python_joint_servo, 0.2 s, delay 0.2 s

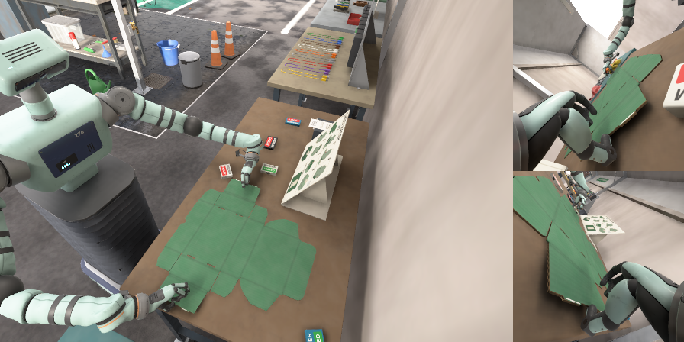R joints 46 41 -35 73 106 -40 -54, 634 -153 818, 40 26 -88, 38 83 42, 24, tips 13 14 90, 13 65 91, 5 36 62. L joints 43 44 -6 44 141 -99 -68, 576 344 821, 24 -46 -85, -23 83 -51, 25, tips 13 -13 90, 13 -65 91, 5 -36 62. Torso joints 218. Base. Camera 942 -302 1695, -31 62 -72, 88 48 4
right.servo_j([0.810, 0.713, -0.617, 1.282, 1.857, -0.705, -0.943])
right.gripper.move(0.024)
right.move_thumb(0.013, 0.014, 0.090)
right.move_index(0.013, 0.065, 0.091)
right.move_middle(0.005, 0.036, 0.062)
left.servo_j([0.749, 0.767, -0.099, 0.775, 2.463, -1.735, -1.182])
left.gripper.move(0.025)
left.move_thumb(0.013, -0.013, 0.090)
left.move_index(0.013, -0.065, 0.091)
left.move_middle(0.005, -0.036, 0.062)
torso.move(0.218)
base.move(0.000, 0.000, 0.000)

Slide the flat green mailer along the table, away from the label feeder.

right.servo_j([0.796, 0.722, -0.607, 1.301, 1.871, -0.711, -0.956])
right.gripper.move(0.023)
right.move_thumb(0.016, 0.016, 0.089)
left.servo_j([0.701, 0.769, -0.094, 0.867, 2.453, -1.695, -1.158])
left.gripper.move(0.024)
left.move_thumb(0.015, -0.015, 0.090)
